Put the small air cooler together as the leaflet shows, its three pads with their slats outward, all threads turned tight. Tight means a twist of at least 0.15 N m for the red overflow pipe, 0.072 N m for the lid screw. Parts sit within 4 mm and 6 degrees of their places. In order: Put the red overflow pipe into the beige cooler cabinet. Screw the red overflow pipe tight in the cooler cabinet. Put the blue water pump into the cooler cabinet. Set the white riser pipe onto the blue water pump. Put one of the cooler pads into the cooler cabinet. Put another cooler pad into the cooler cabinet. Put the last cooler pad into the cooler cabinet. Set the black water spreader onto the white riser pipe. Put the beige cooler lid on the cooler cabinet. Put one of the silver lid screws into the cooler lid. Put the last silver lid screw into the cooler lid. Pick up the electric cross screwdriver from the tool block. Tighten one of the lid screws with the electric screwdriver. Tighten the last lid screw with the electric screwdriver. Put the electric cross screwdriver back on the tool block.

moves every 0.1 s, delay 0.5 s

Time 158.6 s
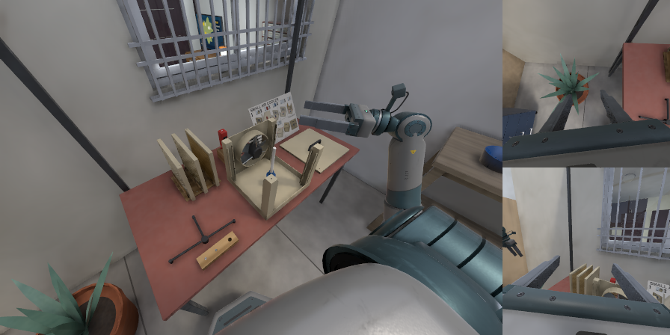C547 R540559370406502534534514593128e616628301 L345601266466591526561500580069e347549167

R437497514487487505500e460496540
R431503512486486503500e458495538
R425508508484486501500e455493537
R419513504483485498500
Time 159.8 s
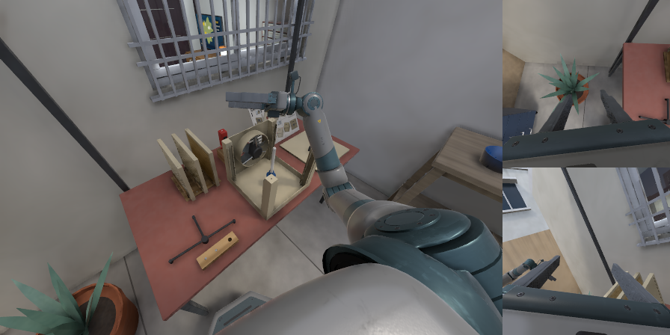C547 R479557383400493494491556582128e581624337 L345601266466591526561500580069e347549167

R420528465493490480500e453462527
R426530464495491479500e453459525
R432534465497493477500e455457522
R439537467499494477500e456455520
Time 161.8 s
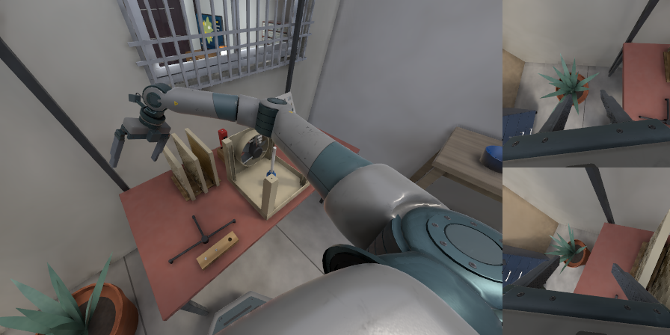C547 R396605362444581483547548574128e518562365 L346600266467591526561500580069e347549167

R513495539513509492500e488469493
R513492538512509493500e490472493
R513491534511508494500e492478494
R512490532510507495500e492480494
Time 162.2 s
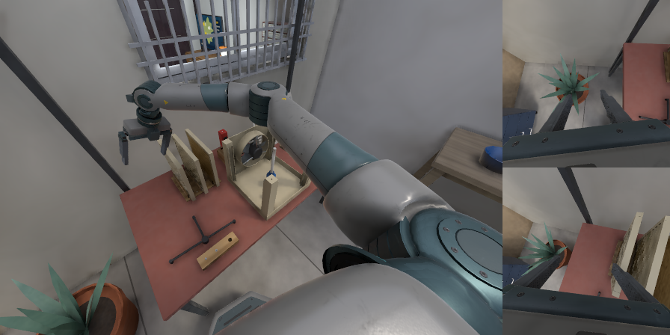C547 R398609375456590501561529574128e513551363 L346601266467591526561500580069e347549166

R511491528509506496500e494483495
R510491524508505497500e495483495
R509491519506504497500
R507493514505503498500
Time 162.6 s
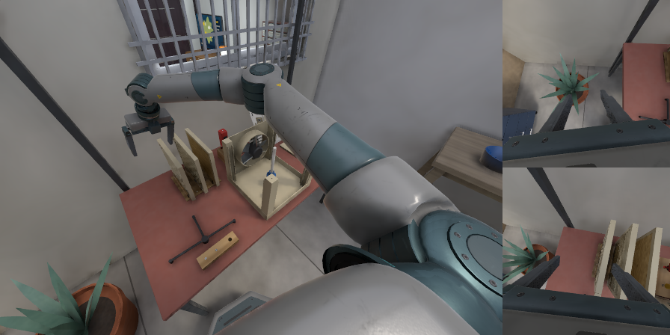C547 R401607387465592517570514570128e509540361 L346601266467591526561500580069e347549167

R506495510
R504498506502502499500
hold
R502500500
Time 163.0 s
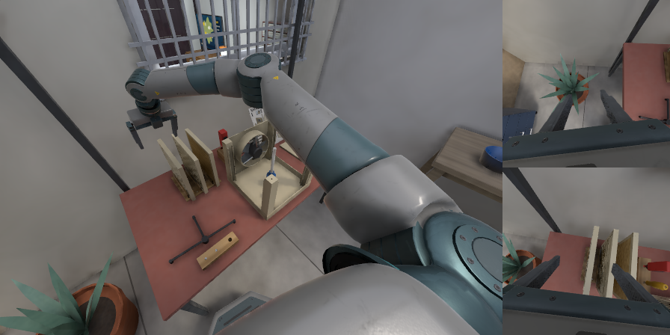C547 R404605396470591528575504566128e507535360 L346601266467591526561500580069e347549166

hold
hold
hold
hold
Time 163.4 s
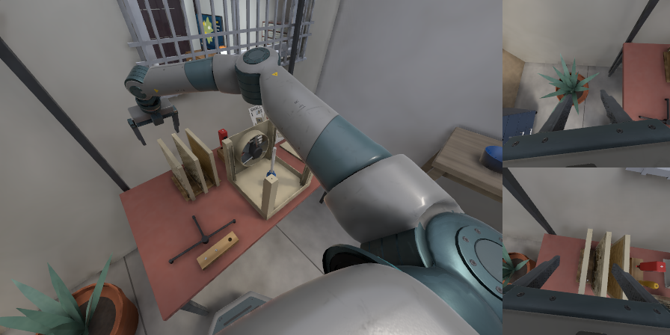C547 R406603399473591532576500564128e507532359 L346601266467591526561500580069e347549166

R502500499
R503500499
hold
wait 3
R501512499500500500480
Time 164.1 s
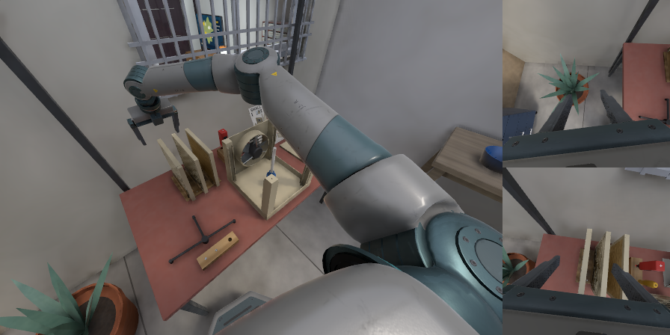C547 R406603399473591532577500564128e506532359 L346601266467591526561500580069e347549166

R501524499500500501460
R501541499500500501463
R501550500500499501467
R501549500
R501540499
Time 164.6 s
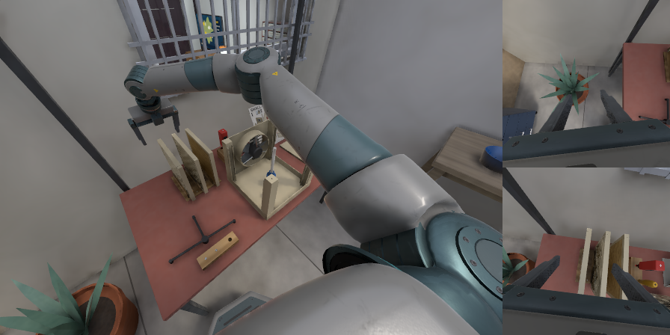C547 R406603399473591532577500564128e507532359 L346601266467591526561500580069e347549166

R501525499501500500500
R502513499
hold
hold
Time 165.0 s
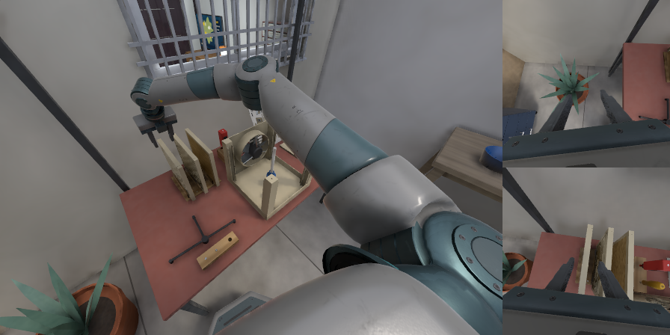C547 R406613399473591532577500564055e507537360 L346601266467591526561500580069e347549166

hold
hold
R498508503
R496517506
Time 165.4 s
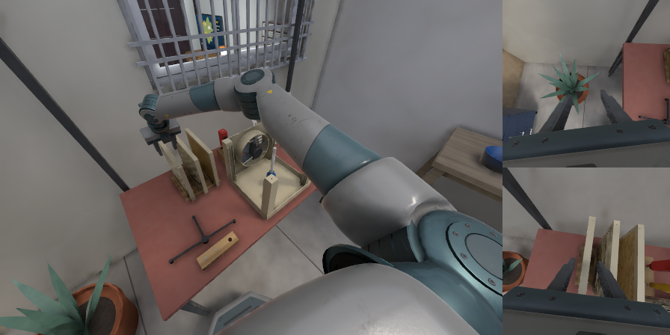C547 R406623399473591532576500565055e506543360 L346601266467591526561500580069e347549166

R493526509
R492530510
R493527509
R495521507500501501500
R496516505
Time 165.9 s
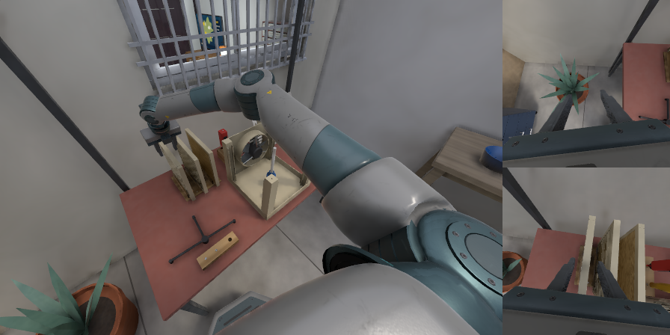C547 R406624399473591533576500564055e506544360 L346601266467591526561500580069e347549166

R497512504
R499509503500500500500
hold
hold
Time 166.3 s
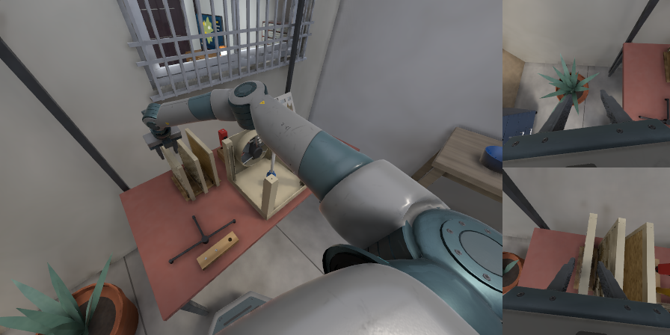C547 R404632402473591532576500564055e501550358 L346601266467591526561500580069e347549166

R501500500500500500460
R501500499500500500460
R501500499500500500460
hold
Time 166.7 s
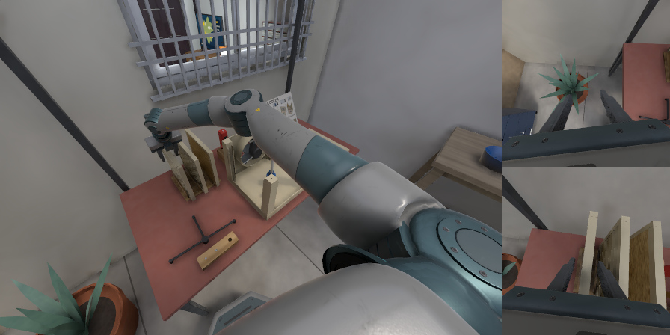C547 R402636404473591532577501564055e499554357 L346601266467591526561500580069e347549166

hold
hold
R501489499
R502478499
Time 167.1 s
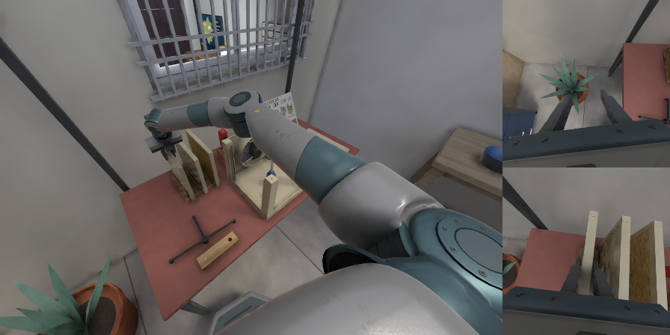C547 R402637404473591532577500564020e499555356 L346601266467591526561500580069e347549166

R502464500
R502455500
R502450500e505468501
R502446500
R501439500
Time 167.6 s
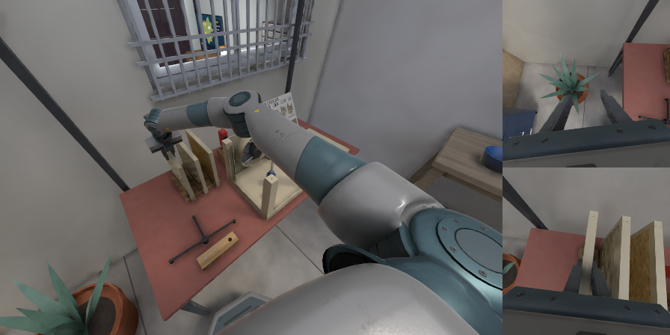C547 R402637404473591532577500564020e498555356 L346601266467591526561500580069e347549166

R502430499501500501500
R502420499
R505415498
R513414497
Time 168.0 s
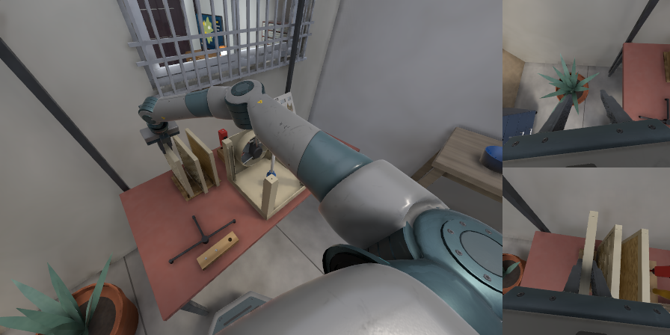C547 R402625404473591532577500564020e500547357 L346601265467591526561500580069e347549166

R523417495
R539424492501500501500
R555434489
R568447486
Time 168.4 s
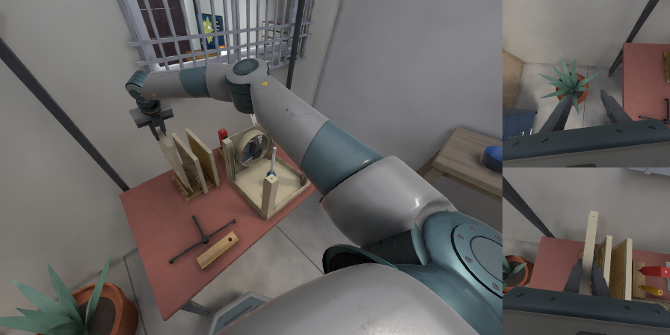C547 R402604404473591532577500564020e502535357 L346601265467591526561500580069e347549166

R577457485500500501500e580465512
R582465484e584471509
R584469483e585476505
R585472483e584481500
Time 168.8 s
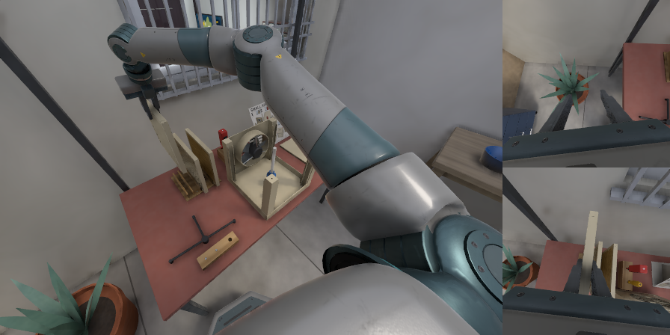C547 R408578403472590533577500564020e508521356 L346601266467591526561500580069e348549166

R585473483500500500500
R585475483
R586481482
R586494482
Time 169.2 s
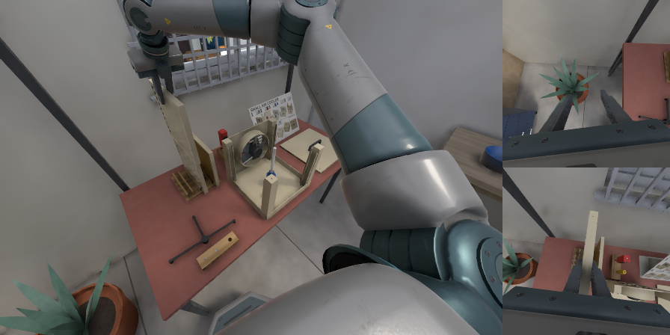C547 R429563399471590534577500564020e532509360 L346601266467591526561500579069e347549166

R585509483500501500500
R578523484e576522488
R568531486e568524487
R554530488
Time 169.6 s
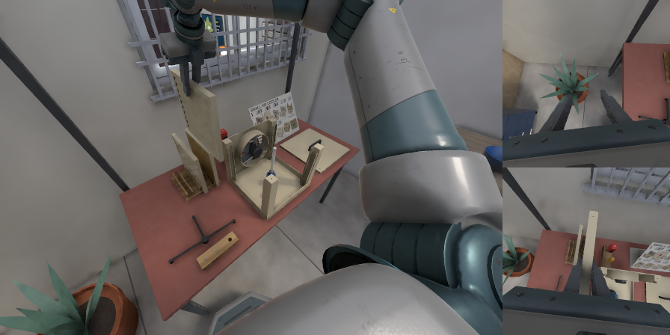C547 R454554394471589534577500564020e558504360 L346601266467591526561500579069e347549166

R539525490
R523515494
R512508496500500500500
hold
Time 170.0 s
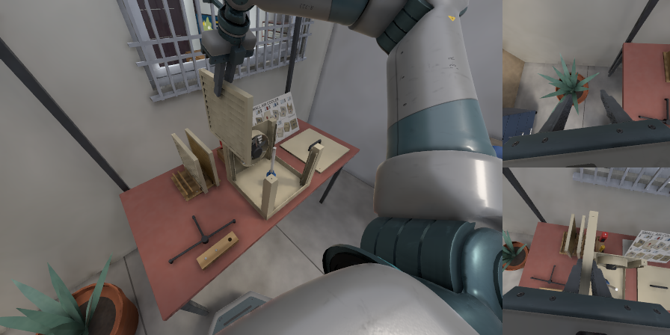C547 R480554389471589535577500564020e583507357 L346601266467591526561500579069e347549166

hold
hold
hold
hold
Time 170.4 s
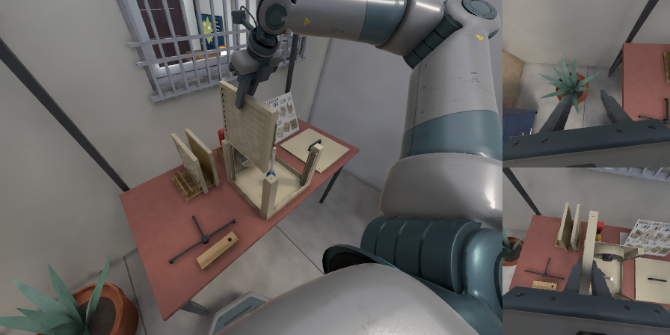C547 R494562386471589535577500564020e597513353 L345601266467591526561500579069e347549166

R500502499
R500504498
R499506498
R500506498
R501506498
R502506498
